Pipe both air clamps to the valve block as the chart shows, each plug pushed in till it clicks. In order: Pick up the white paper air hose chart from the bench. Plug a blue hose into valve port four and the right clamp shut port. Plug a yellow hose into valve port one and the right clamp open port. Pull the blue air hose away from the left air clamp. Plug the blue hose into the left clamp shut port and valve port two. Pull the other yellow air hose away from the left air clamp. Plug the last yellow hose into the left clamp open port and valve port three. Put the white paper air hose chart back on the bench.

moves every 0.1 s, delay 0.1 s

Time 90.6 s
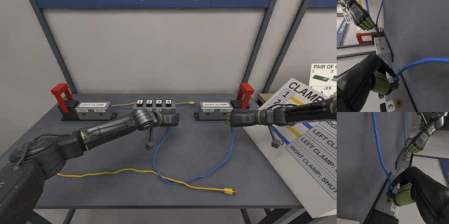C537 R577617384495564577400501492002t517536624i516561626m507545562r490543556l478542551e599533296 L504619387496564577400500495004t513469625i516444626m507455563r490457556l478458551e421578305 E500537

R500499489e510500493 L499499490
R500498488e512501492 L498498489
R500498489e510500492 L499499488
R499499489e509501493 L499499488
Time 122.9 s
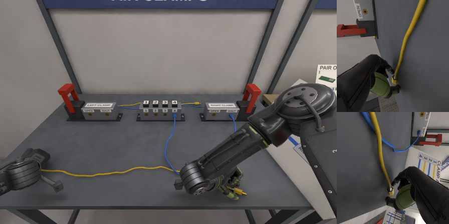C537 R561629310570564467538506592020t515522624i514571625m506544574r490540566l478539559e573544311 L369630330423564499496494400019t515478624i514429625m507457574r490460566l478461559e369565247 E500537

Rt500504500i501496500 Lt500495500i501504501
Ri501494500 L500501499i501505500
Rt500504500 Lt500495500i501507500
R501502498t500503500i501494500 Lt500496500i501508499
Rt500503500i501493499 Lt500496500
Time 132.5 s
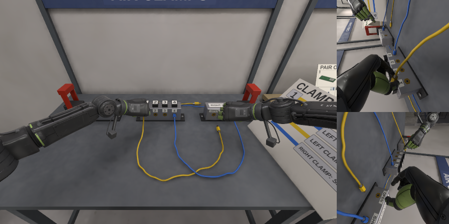C537 R563602376500564576400500501020t515523624i515571625m507543574r490540566l478539559e616533281 L473607390500564577400500500003t516466624i516440625m507455563r490457556l478458550e401569297 E500537

hold
hold
hold
hold
R502516511500502500500
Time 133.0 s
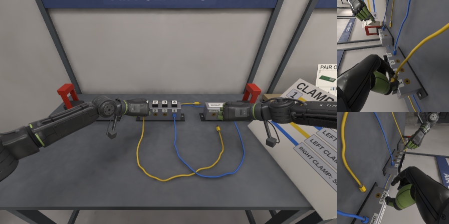C537 R563602376500564576400500500020t515523624i515571625m507543574r490540566l478539559e616533281 L473607390500564577400500500003t516466624i516440625m507455563r490457556l478458550e401569297 E500537

R503533522500504500500
R503539518500504500500
R501533509
R501519502
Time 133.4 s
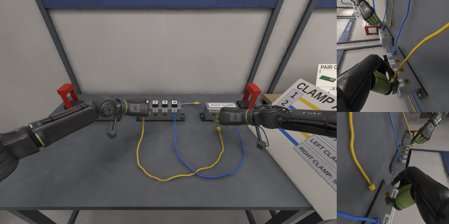C537 R565615382504565576400500505020t515523624i515571625m507543574r490540566l478539559e614542286 L473607390500564577400500500003t516466624i516440625m507455563r490457556l478458550e401569297 E500537

R500505499 Lt500490497i502510497
hold
hold
hold
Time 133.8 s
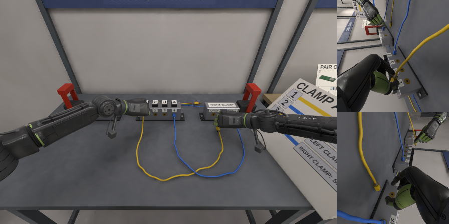C537 R565618383504564576400500505020t515523624i515571625m507543574r490540566l478539559e614547288 L473607390500564577400500500003t516466624i516440625m507455563r490457556l478458550e401569297 E500537

hold
hold
R498498498
hold
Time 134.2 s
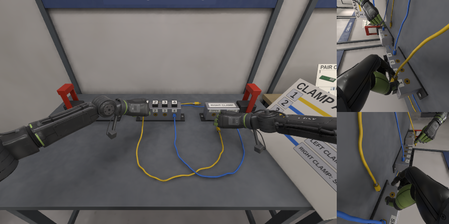C537 R564618383504564576400500505020t515523624i515571625m507543574r490540566l478539559e614547287 L473607390500564577400500500003t515466624i516440625m507455563r490457556l478458550e401569297 E500537

hold
hold
R499511500500500496500
R498522500500500493500
R498524499500500495500
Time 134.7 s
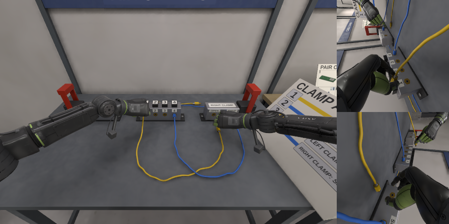C537 R564620383505564576400502505020t515523624i515571625m507543574r490540566l478539559e613548288 L473607390500564577400500500003t515466624i516440625m507455563r490457556l478458550e401569297 E500537

R499518499500500498500
R500513498
R500508498
R501504499
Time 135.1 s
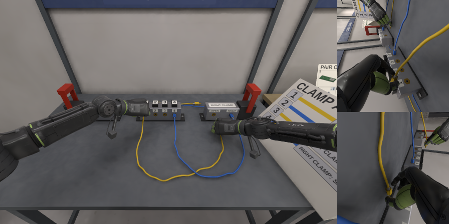C537 R564629383508564576400506505020t515523624i515571625m507543574r490540566l478539559e612553290 L473607390500564577400500500003t515466624i516440625m507455563r490457556l478458550e401569297 E500537

hold
R500501499
hold
hold
Ri500500501
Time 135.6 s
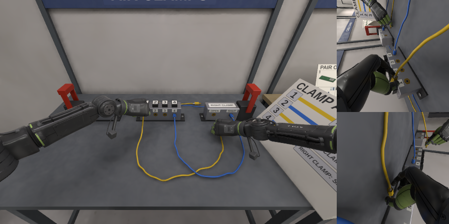C537 R564629383508564576400506505019t515523624i515571625m507543574r490540566l478539559e612554290 L473607390500564577400500500003t515466624i516440625m507455563r490457556l478458550e401569297 E500537

hold
Rt500505500i500496501
Ri501494500
Rt500505500i501492500
Rt500505500i501491499
Rt500504500i501492499
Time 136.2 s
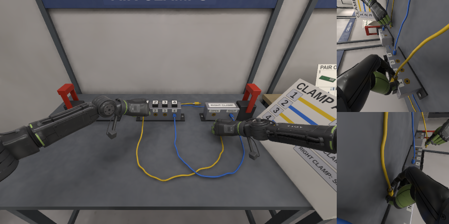C537 R564629383507564576400506505013t515528625i515568626m507543574r490540566l478539559e612554290 L473607390500564577400500500003t515466624i516440625m507455563r490457556l478458550e401569297 E500537

Rt500504500i501492500 Lt502489497
Rt500505500i501494500
Rt500501499i501496499
Rt501510497i502489496m500500499r500500499l501500499
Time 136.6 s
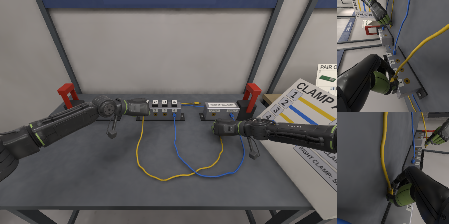C537 R564629383507564577400506505006t515531625i515561627m507543574r490540566l478539559e612554290 L473607390500564577400500500003t516465624i516440625m507455563r490457556l478458550e401569297 E500537

Rt502519493i504480492m500500497r500500497l501501498
Rt503526490i505474489l501501497
Rm500500497r500500497
Rm500500497r500500497l500500498
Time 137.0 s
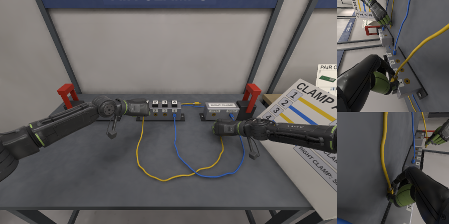C537 R564629383508564577400506505003t516533624i516559626m507544571r490540563l479540557e612554290 L473607390500564577400500500003t516465624i516440625m507455563r490457556l478458550e401569297 E500537

Rm500500497r500500497l500500498
Rm500500497r500500497l500500498
hold
R501499499m500500497r500501497l500501498
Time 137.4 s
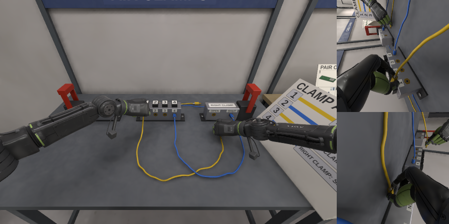C537 R564629383508564577400506505003t515534624i516559625m507544567r490540560l479540554e612554290 L473607390500564577400500500003t516465624i516440625m507455563r490457556l478458550e401569297 E500537

R501491499
R500480499m500500497l500501498
R498468502500499501500t501517494i503482493r500501498l500501498
R496461507500498502500t500511497i502489496m500501498
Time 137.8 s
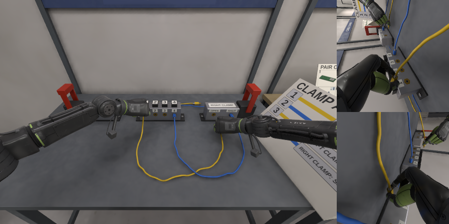C537 R564624383508564576400506505003t516533624i516559625m507544564r490541557l478541552e612550290 L473607390500564577400500500003t516465624i516440625m507455563r490457556l478458550e401569297 E500537

R493456514500497504500r500501499
R491456519500497505500r500502500
R494472513500498504500
R498489504
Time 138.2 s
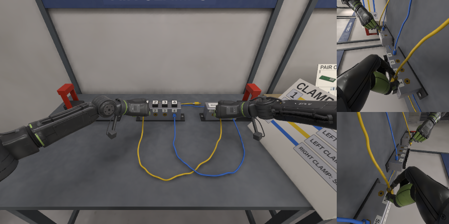C537 R561607390501564577400500501005t516532624i516559625m507545563r490543556l478542551e609540291 L473607390500564577400500500003t516465624i516440625m507455563r490457556l478458550e401569297 E500537

Rt500514496i502488496
Rt500512496i502489496
hold
hold
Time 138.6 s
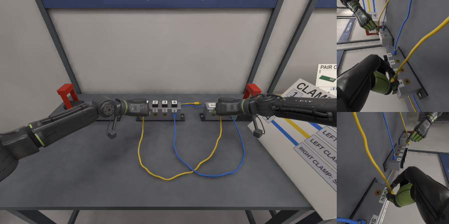C537 R561606390500564576400499500005t516532624i516559625m507545563r490543556l478542551e608540292 L473607390500564577400500500003t516465624i516440625m507455563r490457556l478458550e401569297 E500537

R499499499 L498499498
hold
hold
hold
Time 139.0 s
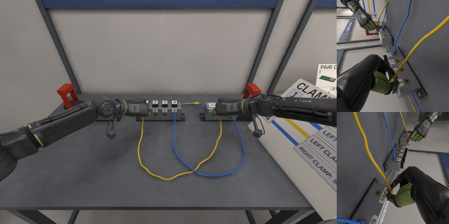C537 R561606390500564576400500500005t516532624i516559625m507545563r490543556l478542551e608540292 L472607390500564577400500500003t516465624i516440625m507455563r490457556l478458550e400569296 E500537

hold
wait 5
R499512499500499500500 L500513499500502500500
R498526498500498500500t500514496i502487496 L500527499500503500500t503487496i501513496
R499529499t500517495i502485495 L500532499500503500500
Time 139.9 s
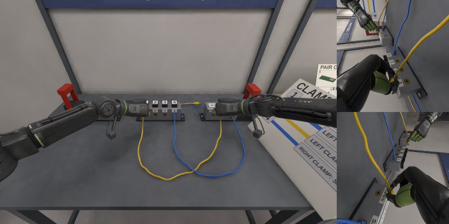C537 R561608390500564577400500500005t516532624i516559625m507545563r490543556l478542551e608541292 L473609390501564577400500501003t516465624i516440625m507455563r490457556l478458550e401570297 E500537

R500522501t500515495i502486495 L499525500500503500500t503486495i502514495
R499514501 L500516501e506507502
R499506502 L500507502t501486495e506502504
R499501503 L500502503e506502504
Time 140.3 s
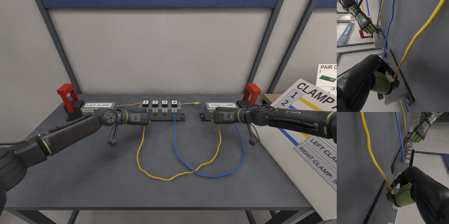C537 R560619390499565576400499499004t516533624i516559625m507545563r490543556l478542551e608549294 L473620390504564576400500505002t517465624i516440625m507455563r490457556l478458550e403576296 E500537

R500499504 L500500503e505503502
L499499502
hold
hold
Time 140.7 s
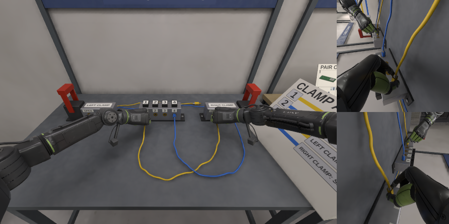C537 R560620392499564576400499499004t516533624i516559625m507545563r490543556l478542551e606551295 L473621392504564576400500505002t517465624i516440625m507455563r490457556l478458550e404577297 E500537

hold
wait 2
L500498500500503501500
L500498501500506501500
L501499501500505500500
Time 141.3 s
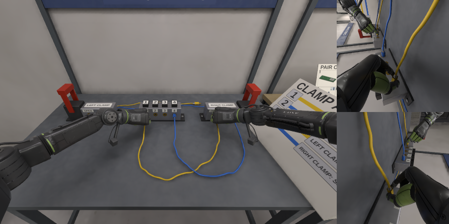C537 R560620392499564576400499499004t516533624i516559625m507545563r490543556l478542551e606551295 L473621392505564576400500507002t517465624i516440625m507455563r490457556l478458550e404577297 E500537

Lt499486495
R499498499
hold
hold
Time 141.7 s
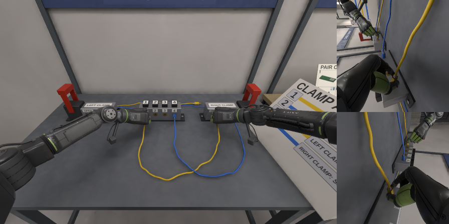C537 R560619392499564576400499499004t516533624i516559625m507545563r490543556l478542551e606551295 L473621392508564576401500511002t516465624i516440625m507455563r490457556l478458550e406579297 E500537

hold
hold
hold
R500499501500499499500 L499498500501499500500
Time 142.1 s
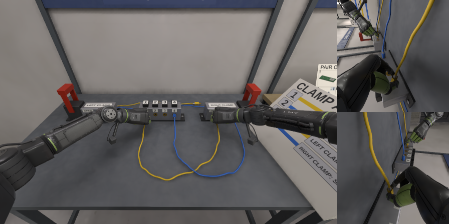C537 R560619392499564576400499499004t516533624i516559625m507545563r490543556l478542551e606550295 L473621393508564576401500511002t515465624i516440625m507455563r490457556l478458550e406579297 E500537

R500499502 L499499501
R500499502500499500500 L499499502500499500500
R500499502
R500498502 L500498501501500500500
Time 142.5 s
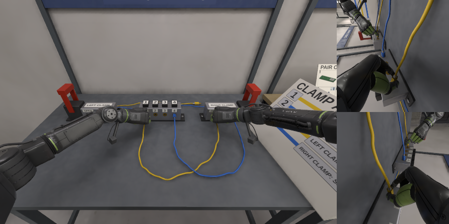C537 R561620393498565576400500497004t516533624i516559625m507545563r490543556l478542551e605551296 L473621394507564576400500510002t515465624i516440625m507455563r490457556l478458550e406579298 E500537

R499498501 L500498501502500500500
R500498501502500500500 L500497500503500499500
R500498501504500500500 L500496500504500499500
R500497501505500500500 L499496500504500500500
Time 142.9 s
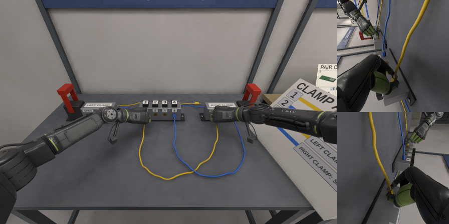C537 R561619395498562578400500497004t516533624i516559625m507545563r490543556l478542551e605552296 L473621394508561579400500510002t516465624i516440625m507455563r490457556l478458550e406580297 E500537

R500497501505500500500 L499495500503500500500
R500498501 L499496501502500500500t501484495i502515495
R500498502t499517494i503482493 L499498502t501481493i503519493
R500498504t499520492i504479491 L499499503t502478491i504522491
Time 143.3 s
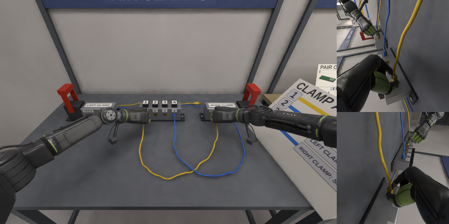C537 R560619395498559581400500497004t517533624i516559625m507545563r490543556l478542551e606554295 L473620395508559580400500510002t516465624i516440625m507455563r490457556l478458550e406580297 E500537

R501498505t499523491i504476490 L499499504t502476490i505525489
R501499505t500526489i503474487 L499498505t502473488i505528487
R499499506t501529487i501471485 L498498506t502471486i506530485
Rt502530486i503470484 L498499506
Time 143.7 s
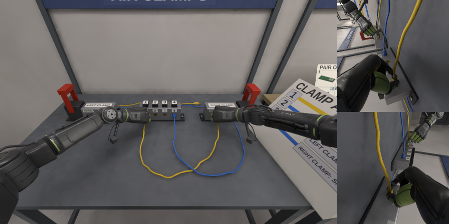C537 R561619397498559581400500497003t516534624i517558625m507545563r490543556l478542551e605555297 L473620396508559580401500510001t518464624i516440625m507455563r490457556l478458550e407580298 E500537

Ri505470485 Li505531485
Lt501472487
hold
Rt502532484i506467482 Lt501469484i506534482
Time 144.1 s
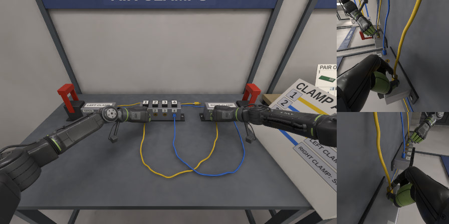C537 R561619397498559580400500497002t517534624i516558625m507545563r490543556l478542551e605555297 L473620397508559580401500510001t518464623i516440625m507455563r490457556l478458550e408581299 E500537

R501498503t502534483i506465480 L498499503t502467483i507536480
R502498504t503535483i507465480 L498499504t502466483
R502498506 L498498505
R502498508 L497498507
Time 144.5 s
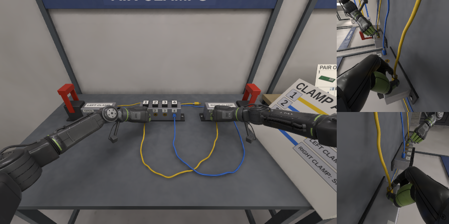C537 R561619398497559580400500497002t517535624i516558625m507545563r490543556l478542551e605555298 L473620398508559580401500510001t518463623i516440625m507455563r490457556l478458550e408581299 E500537

R502498509 L497498509
R503498510 L496499510
R503499512t500535482 L495499511
R504499513501501499500 L495499513t500467483
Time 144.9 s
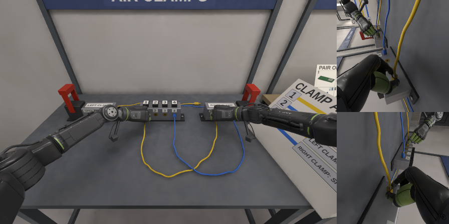C537 R561619399497560580400500496002t519534624i516558625m507545563r490543556l478542551e603556300 L473620399509559580401500511001t519463623i516440625m507455563r490457556l478458550e410581301 E500537

R504499514t501535482 L495499515t502466482
R504499515 L495500515
R504500513
L495500511
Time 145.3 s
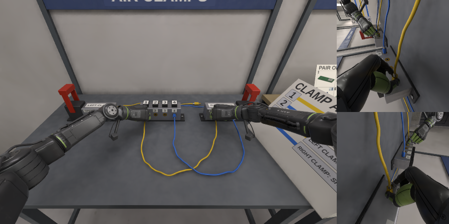C537 R561619401497559580400500496002t521535623i516558625m507545563r490543556l478542551e602556301 L473620401509559580401500511000t520462623i516439625m507455563r490457556l478458550e411582302 E500537

hold
hold
R502499506t499519493i504481492 L497499506t499482493i503520492
R500499502t499500500i500499500 L498499502t499500500i500501500
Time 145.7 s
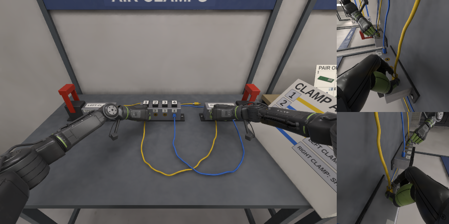C537 R561619401497559580400500496002t521535623i516558625m507545563r490543556l478542551e601556301 L472620401509559580401500511000t521462623i515439625m507455563r490457556l478458550e412582302 E500537

Rt500498500i499502500 L499499501t500502500i500498500
R500500501t499497500i498504500 Lt500504500i500497500
Rt498493500i498508500m500500502r500499502l500499501 Lt498509500i500494499m500500502r500501502l500501501
R501496500t495493500i498510500m500500504r500500504l501497503 L499497498t496510501i500494500m500503504r500503503l501502505
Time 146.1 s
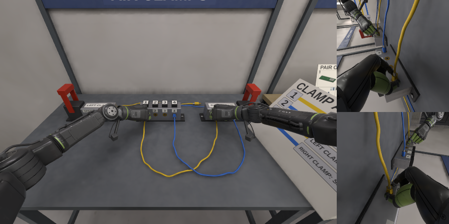C537 R561619399497559581400500497007t521531624i517560625m507545563r490543556l478542551e603555298 L472620400508559581400500510005t520466623i515435626m507455563r490457556l478458550e410581299 E500537

R500485498t495495500i497511500m500499504r500499504l501498505 L499486495t496507501i500496500m499501507r500502506l500502504e493490500
R499472496i498510501m499499507 L499473493t496504501i499500500m499500506r500501504l500500504e489482500
R499463492t496500501m499500504r500497504l500500502 L499464491i500501500m500499506l500501504e488479499
R499460488t498506499i501496499m500500505r500498505l500500504 L500460488m500500504r500500502l501501504e487478497
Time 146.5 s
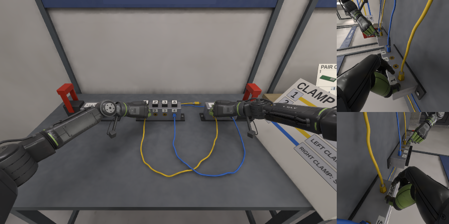C537 R561611398498559581400501497018t516525624i514572625m506544570r490542561l479539555e604551296 L472612398508559581400500510016t516475624i515431625m506457570r490459561l478460555e407577299 E500537

R500457484t500516496i502483496m500500501r500499502l500500502 L500457484i500501500r500500502e486478496
R500457483t500499500i500496500m500500503r500500503l500500503 L500457483m500500502r500500502e486477495
R500471488t501503500i501497500m500500501r500500501l501500501 L500471488r500500502l500500501
Rt500491502i500506502m500500502r500500501l501500501 Lr500500502
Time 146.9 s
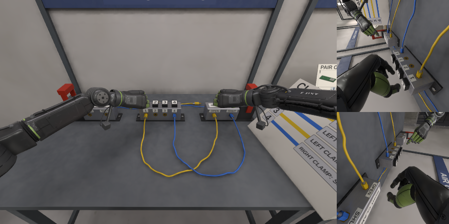C537 R561594393498559581400501497007t515532623i515564624m506544573r490540565l478539559e609537291 L472595392508558581400499510016t515475625i515431626m507457574r490460564l479461559e401567297 E500537

Ri500503501 Lr500500502
Ri499503501
R499498499
hold
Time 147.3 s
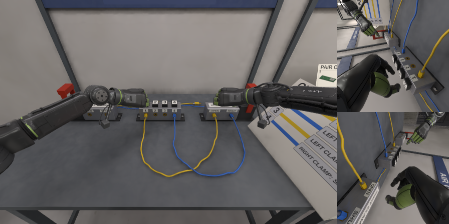C537 R561594392498559581400501497015t515526624i515568625m506544574r490540566l479539559e609535290 L472595392508559580400499510016t515475625i515431626m507457574r490460566l479461559e400566297 E500537

L500497497
hold
hold
hold
hold
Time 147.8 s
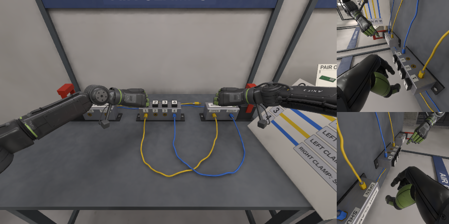C537 R561594392498559581400501497015t515526624i515568625m506544574r490540566l479539559e609535290 L472595392508559581400499510016t515475625i515431626m507457574r490460566l479461559e400566297 E500537

hold
Lt500501500i500499500
Lt499508502i499489502
Lt499522501i499476501
Lt500531499i500469498
Lt501528497i501476496
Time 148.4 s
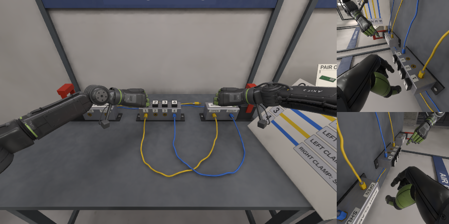C537 R561594392498559581400501497015t515526624i515568625m506544574r490540566l479539559e609535290 L472595392508559581400499510031t514484626i514419627m507457574r490460566l479461559e400566297 E500537

Li501487497
hold
hold
hold
